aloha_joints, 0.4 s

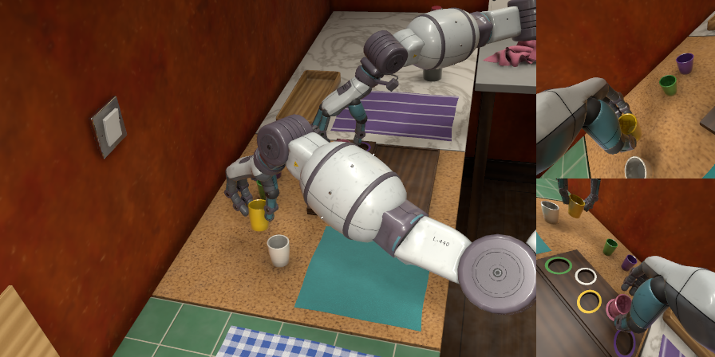R joints 68 56 -51 102 -130 60 -151, 763 -308 80, 0 1 -100, 98 21 0, 57, tips 21 17 153, 34 95 155, 8 95 154. L joints 80 17 -48 72 40 -68 13, 926 16 106, 2 0 -100, -91 41 -1, 37, tips 21 -20 153, 34 -79 155, 9 -76 155. Torso joints 472. Camera 625 1017 916, 21 -79 -58, -98 -18 -10
[1.403, 0.292, -0.839, 1.249, 0.696, -1.180, 0.235, 0.31, 0.021, -0.020, 0.153, 0.034, -0.079, 0.155, 0.009, -0.076, 0.155, 1.195, 0.982, -0.892, 1.786, -2.265, 1.049, -2.634, 0.48, 0.021, 0.017, 0.153, 0.034, 0.095, 0.155, 0.008, 0.095, 0.154, 0.472]

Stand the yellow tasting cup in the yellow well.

[1.357, 0.224, -0.884, 1.402, 0.529, -1.306, 0.498, 0.19, 0.022, -0.038, 0.151, 0.032, -0.069, 0.152, 0.009, -0.068, 0.151, 1.268, 1.010, -0.860, 1.724, -2.155, 1.081, -2.733, 0.60, 0.021, 0.012, 0.153, 0.034, 0.103, 0.155, 0.009, 0.104, 0.154, 0.471]
